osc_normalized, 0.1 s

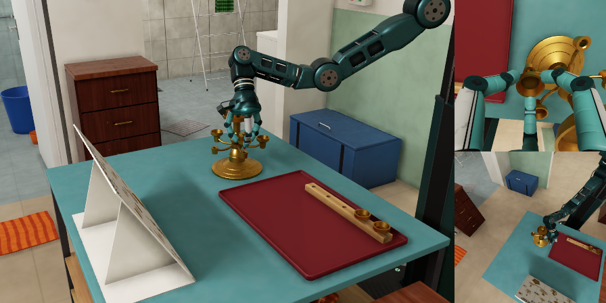R 621 35 140, 0 -5 -100, 6 -100 5, 34, tips 0 -25 152, 21 12 151, -23 13 151. Base. Camera 809 1338 677, -9 -91 -40, -99 11 -1

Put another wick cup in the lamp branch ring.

[0.001, -0.001, -0.013, 0.000, 0.000, 0.000, 0.74, 0.000, 0.000, 0.000, 0.000, 0.000, 0.000, 0.000, 0.000, 0.000, 0.000, 0.000, 0.000]
